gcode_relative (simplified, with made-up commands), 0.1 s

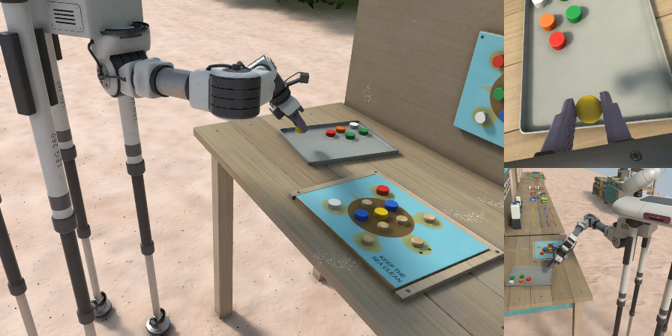R 605 320 74, 43 42 -80, 69 -72 0, 29. Base. Camera 866 -817 570, -30 82 -49, 93 35 3

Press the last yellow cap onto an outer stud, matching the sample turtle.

G91 G1 X12.7 Y-20.0 Z3.7 A0.0 B0.0 C-1.8 S0.5
